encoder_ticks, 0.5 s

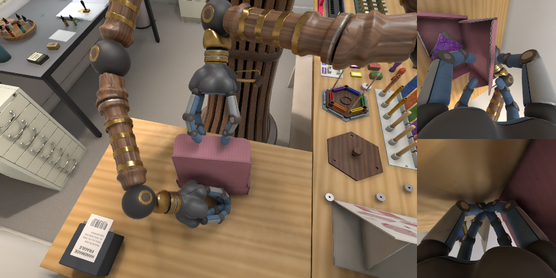R joints 20 52 -79 55 104 -73 -114, 683 74 29, -33 69 -64, -56 40 72, 4, tips 0 -13 178, 12 -1 177, 0 11 178, -12 0 178. L joints 21 83 -112 134 33 -105 -12, 566 14 248, 69 10 -71, 39 77 50, 72, tips 0 46 179, 46 0 179, 0 -46 179, -47 0 179. Torso joints 431. Base. Camera 863 107 728, -50 -18 -85, -26 96 -5
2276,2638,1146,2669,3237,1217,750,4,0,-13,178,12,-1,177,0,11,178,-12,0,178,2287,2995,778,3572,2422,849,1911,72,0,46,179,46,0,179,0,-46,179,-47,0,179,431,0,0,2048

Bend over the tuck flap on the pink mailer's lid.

2275,2637,1146,2668,3237,1218,750,0,0,-10,177,11,0,176,0,8,177,-9,0,176,2284,2975,749,3553,2478,919,1931,73,0,46,179,46,0,179,-1,-47,179,-46,0,179,431,0,0,2048
